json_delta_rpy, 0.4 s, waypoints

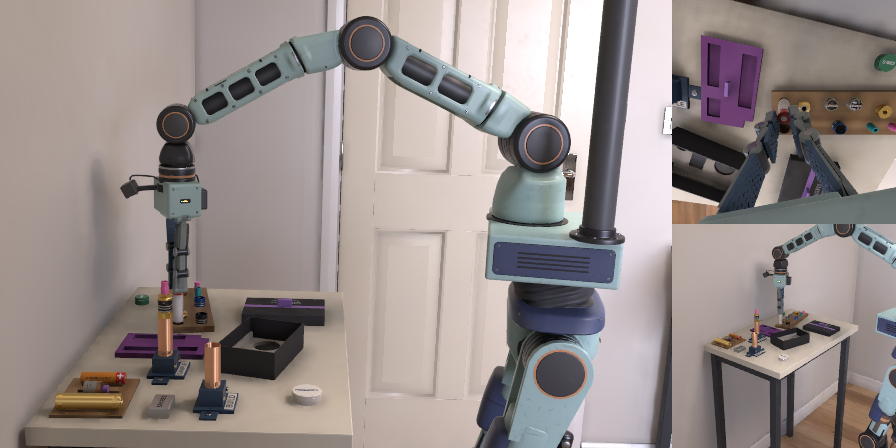R 642 203 95, 0 0 -100, 63 -78 0, 17. Base. Camera 104 1507 498, 18 -96 -21, -98 -20 3

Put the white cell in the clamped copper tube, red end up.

{"arm": {"position": {"x": -19.3, "y": 33.0, "z": 59.6}, "rotation": {"roll": 0.1, "pitch": -0.1, "yaw": 0.1}, "grip": 0.00}, "base": {"forward": 0.8, "left": -0.5, "turn_left": 0.0}}
